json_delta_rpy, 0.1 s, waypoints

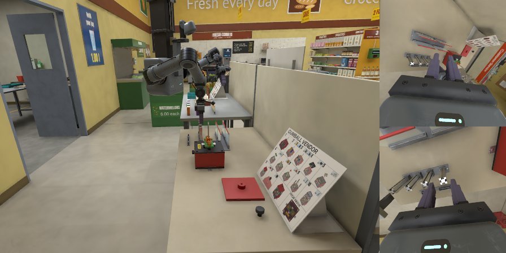R 326 -85 177, 1 1 -100, 39 -92 0, 39. L 405 193 416, 37 -43 -82, 53 -63 57, 20. Base. Camera 895 -1457 631, -41 85 -32, 90 43 -3

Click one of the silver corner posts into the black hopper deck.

{"right": {"position": {"x": -4.5, "y": -1.2, "z": -8.6}, "rotation": {"roll": -0.4, "pitch": 0.6, "yaw": 2.3}}, "left": {"position": {"x": 0.1, "y": -0.2, "z": 0.1}}, "base": {"forward": 0.1, "left": -0.3, "turn_left": 0.0}}
